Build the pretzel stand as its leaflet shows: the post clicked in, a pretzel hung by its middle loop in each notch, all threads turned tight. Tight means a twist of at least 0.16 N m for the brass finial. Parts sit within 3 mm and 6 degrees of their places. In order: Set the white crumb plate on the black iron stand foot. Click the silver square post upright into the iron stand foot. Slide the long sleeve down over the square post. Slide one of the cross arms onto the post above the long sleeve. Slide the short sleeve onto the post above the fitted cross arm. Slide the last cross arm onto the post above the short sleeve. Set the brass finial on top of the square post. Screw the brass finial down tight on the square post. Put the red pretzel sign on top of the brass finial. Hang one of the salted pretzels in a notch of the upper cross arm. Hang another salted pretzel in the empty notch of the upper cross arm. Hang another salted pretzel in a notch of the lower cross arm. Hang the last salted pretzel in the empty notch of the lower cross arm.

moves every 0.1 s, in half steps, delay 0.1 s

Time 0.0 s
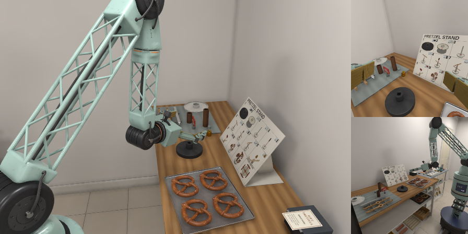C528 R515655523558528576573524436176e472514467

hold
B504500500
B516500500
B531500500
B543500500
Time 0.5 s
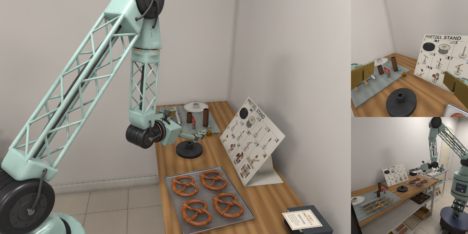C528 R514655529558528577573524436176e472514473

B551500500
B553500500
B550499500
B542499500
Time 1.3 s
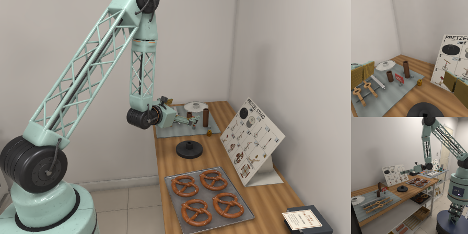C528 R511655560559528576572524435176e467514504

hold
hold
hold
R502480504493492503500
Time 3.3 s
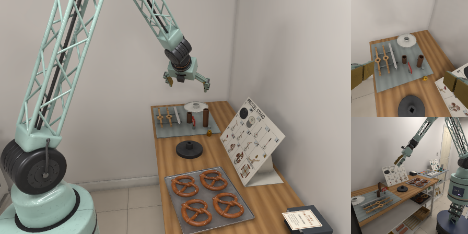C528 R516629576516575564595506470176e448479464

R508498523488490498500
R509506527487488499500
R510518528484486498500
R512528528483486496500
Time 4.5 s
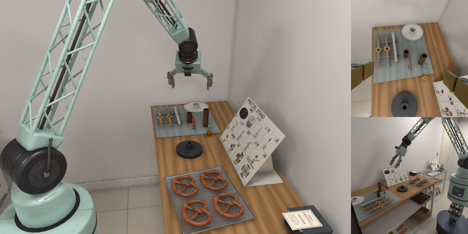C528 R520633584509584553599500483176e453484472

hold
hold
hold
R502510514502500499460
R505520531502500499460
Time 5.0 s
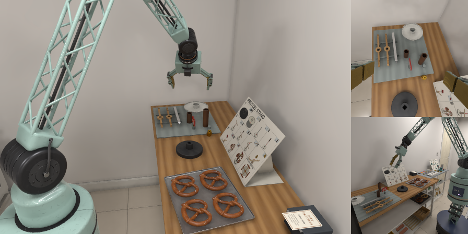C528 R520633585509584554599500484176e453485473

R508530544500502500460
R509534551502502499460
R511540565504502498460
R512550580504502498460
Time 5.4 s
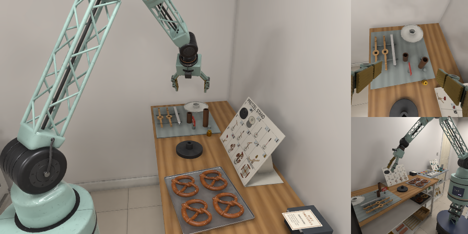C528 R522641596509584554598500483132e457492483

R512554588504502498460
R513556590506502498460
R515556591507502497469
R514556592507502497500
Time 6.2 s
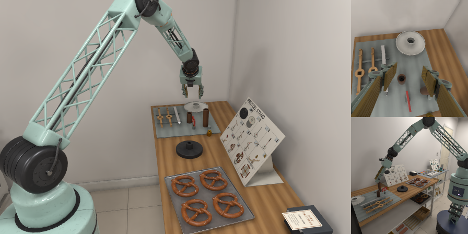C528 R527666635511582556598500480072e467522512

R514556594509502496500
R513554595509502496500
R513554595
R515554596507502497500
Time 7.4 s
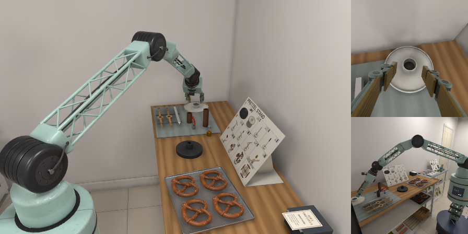C528 R534693677514578561597500478072e471566538

hold
hold
R501498502
hold
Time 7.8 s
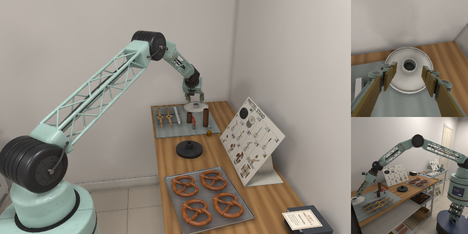C528 R534693677514578561597500478072e471566538

hold
hold
R504520515
R507540532
R507550536
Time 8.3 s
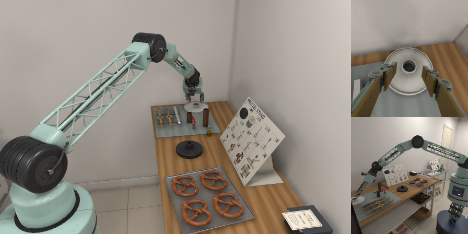C528 R535697680514578560597500478072e471572540

R507540532
R507532527
R508532523
R504516514
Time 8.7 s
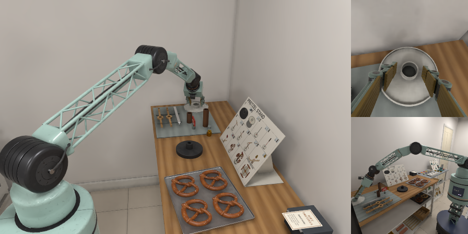C528 R536705686514579560597500478072e472585544

hold
hold
R500500500502500499460
R500500500502500499460
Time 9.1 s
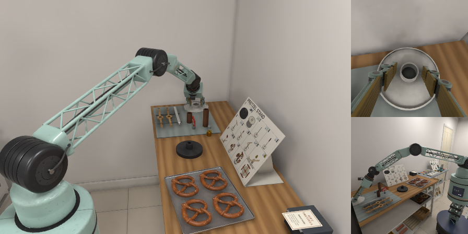C528 R536706687514578561597500478072e472586544

R500500500500500500460
R500498500500500500460
R500500500500500500460
R500500500500500500490
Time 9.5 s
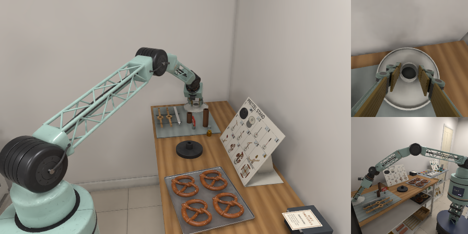C528 R536705687514578561597500478050e472585544

R500500500500500500490
R500500500500500500490
hold
hold
hold
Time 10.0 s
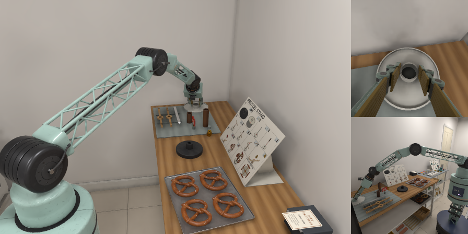C528 R536705687514578562597500478050e472585544

hold
R501484502
R500464500
R499444498
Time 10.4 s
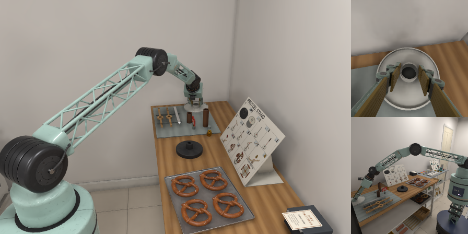C528 R536703687514577562597500478050e472583543

R495432493498498501500
R482424479498494501500
R468420461498490501500
R456426443498488501500
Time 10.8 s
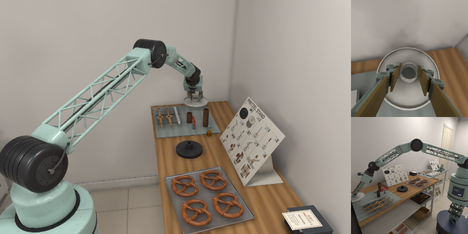C528 R534688684513577562598499480050e470566539

R449440426497486503500
R445456413497486503500
R447468407495484504500
R450478404495484504500
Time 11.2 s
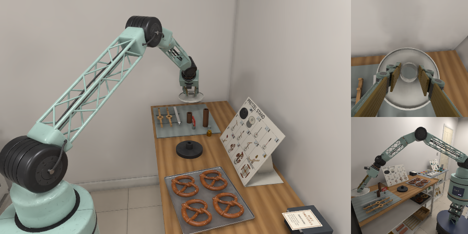C528 R523676667509576564599498488050e466542528

R455484400495484504500
R462490397495482504500
R467496392495482504500
R472500390495482504500
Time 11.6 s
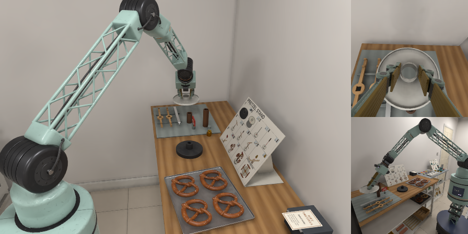C528 R515673646502577564600498499050e466526517

R479504391495482504500
R486508391495482504500
R489510389495482504500
R494512389497482503500
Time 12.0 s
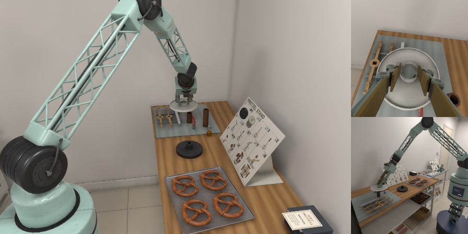C528 R511673622495577564599498510050e470517506

R498516390497482503500
R505520389497484503500
R507522390495484504500
R511522393497484503500
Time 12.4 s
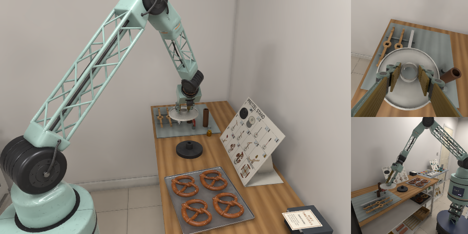C528 R511677598488577563598498521050e478514495

R514524392496484502500
R519526392496484502500
R520530395496486502500
R517532399497486503500
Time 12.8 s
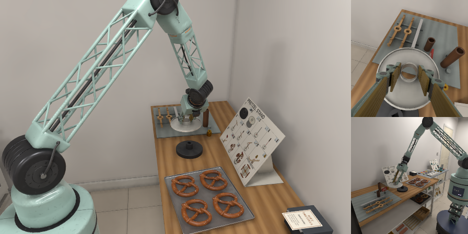C528 R515682575481577561595498531050e488514484

R515534404496488502500
R511534415496490502500
R506532432498492501500
R500522461498494501500
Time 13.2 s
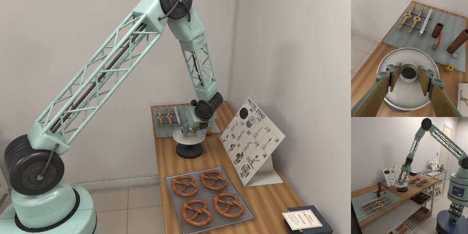C528 R518688555476577559592499538050e497517476

hold
R500502500
hold
hold
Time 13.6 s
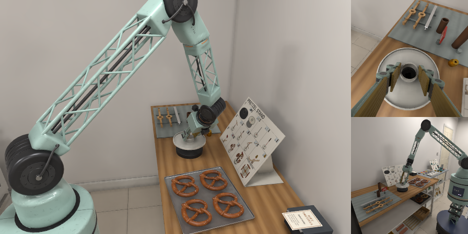C528 R518690552475578558592500540050e498517476

hold
hold
R501500497
hold
R500500500
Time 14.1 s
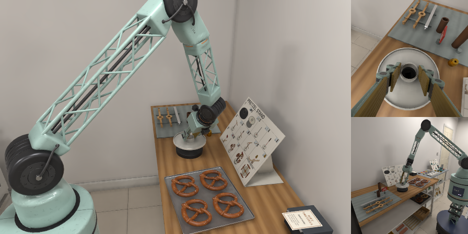C528 R518690552475577558592499540050e498517476

hold
hold
R500508500
R498516501498500501500
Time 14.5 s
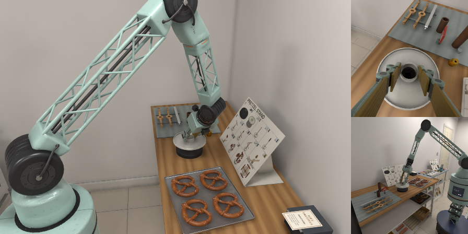C528 R518691552475578558592500540050e498518476

R498518501
R500512500
R500508500
R499510498
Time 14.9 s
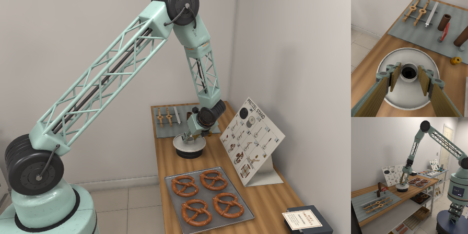C528 R518694552475578557592500540050e500520477

R499516498
R500522500
R500524500
R500522500
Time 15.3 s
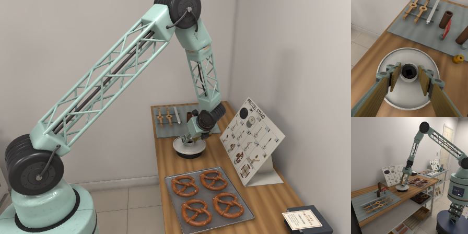C528 R518699552475578557592500540050e502524479

R500518500
R500514500
R500508500
hold
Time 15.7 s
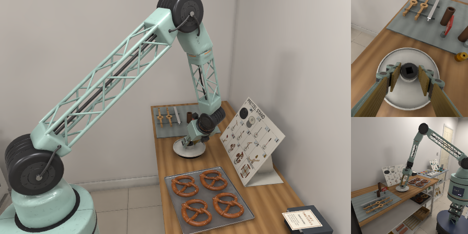C528 R518702552475578558592500540050e503526480

hold
R500502500500500500519
hold
hold
hold
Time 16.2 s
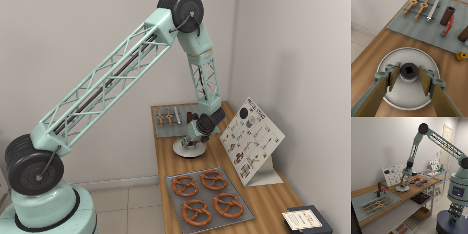C528 R518702552475578558592500540067e503526480

hold
hold
R504486489
R508470479
R514456468
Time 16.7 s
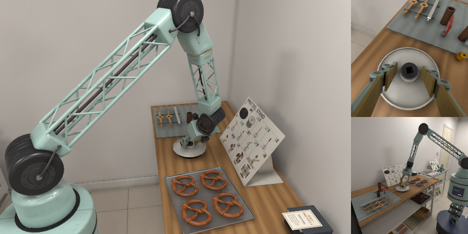C528 R518700551475578558592500540069e503524477

R513452468500500500468
R484446489500502500500
R454444520498504501500
R436458554498506501500
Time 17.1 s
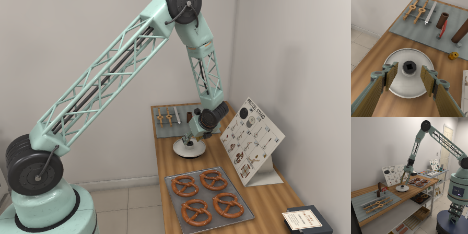C528 R517689547476577559592499538053e496513473

R433472577498506501500
R438484590498506501500
R447486595500506500500
R458490601502508499500
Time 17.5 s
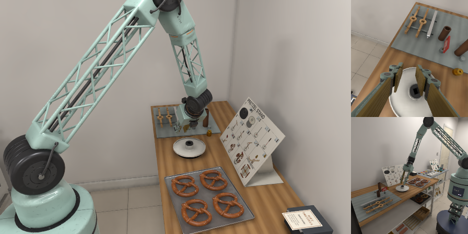C528 R503683564479579558594500534037e482509484

R464492605503508501500
R474496607503508501500
R485498611502510499500
R491502611502510499500
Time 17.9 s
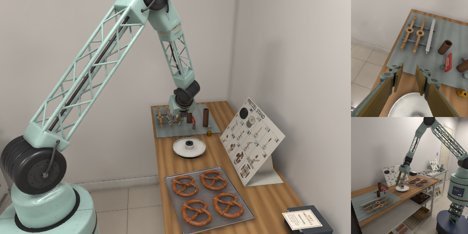C528 R497682586482579559596501528037e473512497

R497506610504510498500
R506508611504510498500
R511510611504510498500
R517514610504510498500
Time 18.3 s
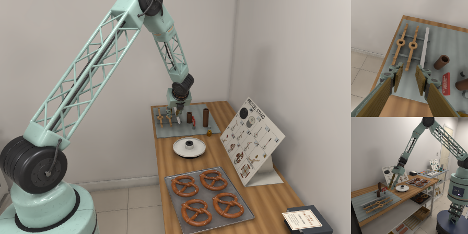C528 R496683610486579559598501522037e468520509

R519518609504510498500
R521524604503510497500
R521528600505510496500
R516532587506508498500
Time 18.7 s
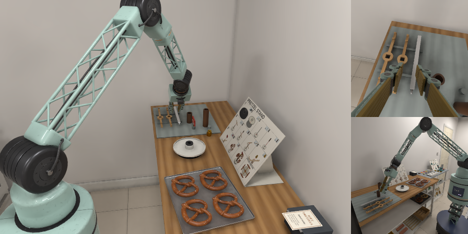C528 R500688633489580559599501516037e467532521

R510532568506508498500
R504520540
hold
hold
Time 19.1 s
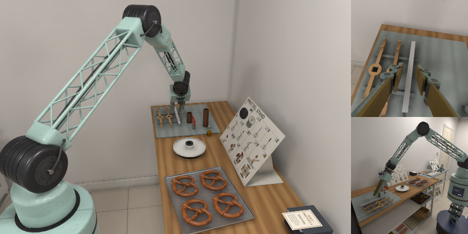C528 R501694645492580560599501513037e466539526

hold
hold
hold
R500522515
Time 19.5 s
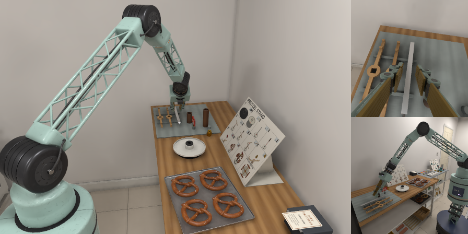C528 R501694645493579561599500512037e466539526

R498542531
R497550538
R496538532
R496530526
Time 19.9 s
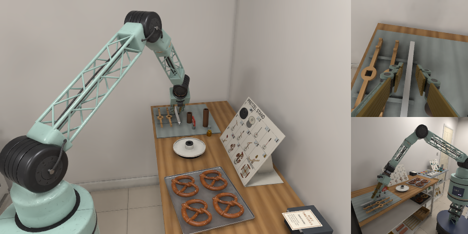C528 R501701651492579560599500513037e467548532

R497528523
R499516513
R501506506
hold
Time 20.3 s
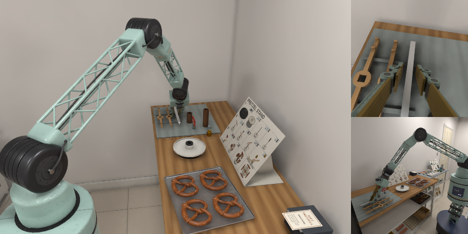C528 R500706654492579561599500513037e467552534

R500498500500500500463
hold
hold
hold
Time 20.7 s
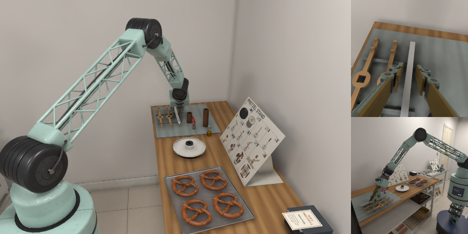C528 R500706654492579561599500513024e467552534

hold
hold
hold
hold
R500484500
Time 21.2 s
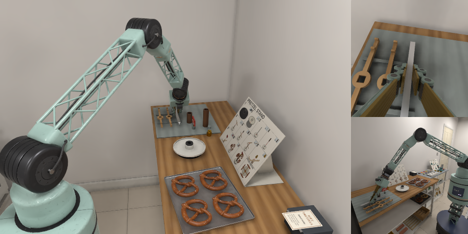C528 R500706654492579561599500513015e467552534

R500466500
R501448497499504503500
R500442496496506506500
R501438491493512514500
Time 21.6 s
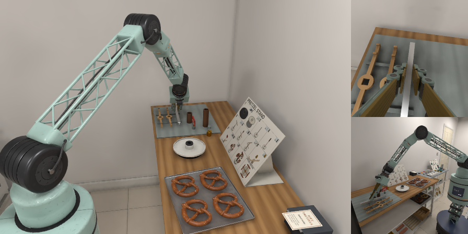C528 R500696654493579561600502510017e465545531

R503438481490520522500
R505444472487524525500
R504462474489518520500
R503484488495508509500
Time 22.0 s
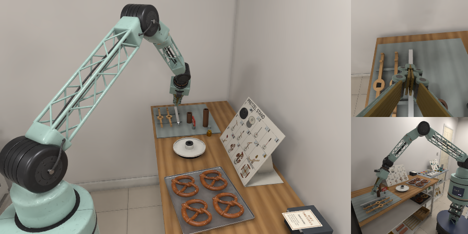C528 R501684649490582557598517493000e465537526

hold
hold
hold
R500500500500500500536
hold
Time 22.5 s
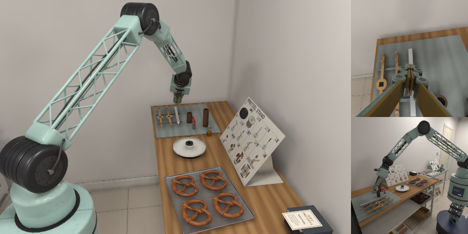C528 R501684649489582556598518493000e465537526

hold
hold
hold
hold
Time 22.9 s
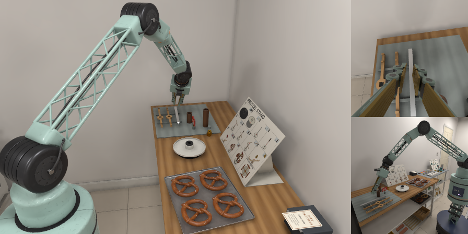C528 R501684649489582556598518493034e465537526

hold
hold
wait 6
R499522498505492491500
R498544494509484481500
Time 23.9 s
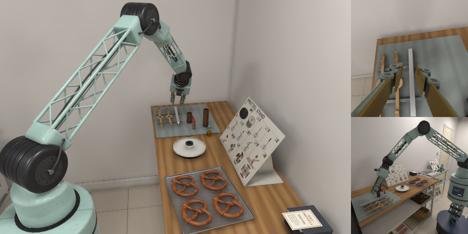C528 R501686649490582557599516495036e465537526

R497554493510484478500
R497546493508486479500
R498542496506488484500
R498540512503494492500
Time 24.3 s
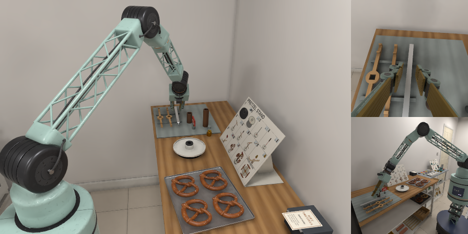C528 R501696648495579561600501507036e465541528

R498536520
R498530525
R499526522
R498526520
